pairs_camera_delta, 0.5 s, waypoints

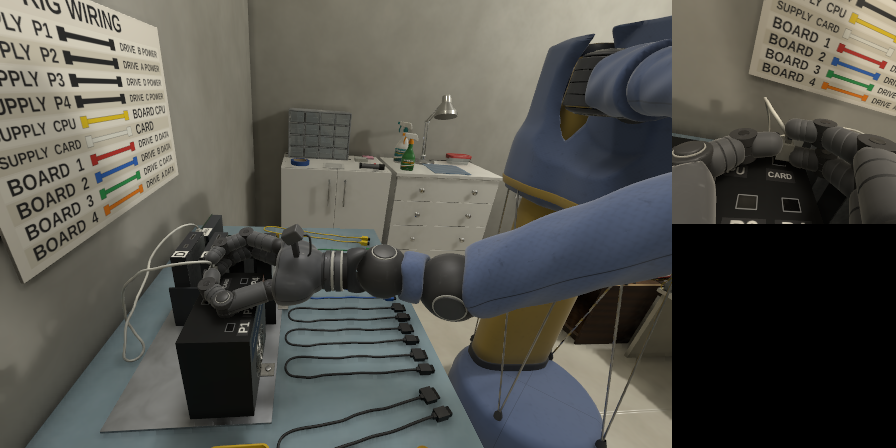R -194 69 454, -100 0 7, 5 -61 79, 3, tips 0 -13 157, 15 10 160, -15 16 160. Base. Camera 1231, 7 -91 -41

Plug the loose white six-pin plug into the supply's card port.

position x=-1 y=+5 z=+3 rotation rx=-0.2 ry=-0.1 rz=-0.2 grip=-3 thumb thumb_x=+0 thumb_y=+10 thumb_z=-6 index index_x=+0 index_y=-9 index_z=-6 middle middle_x=+0 middle_y=-13 middle_z=-6 | base forward=+0 left=+0 turn_left=+0.0
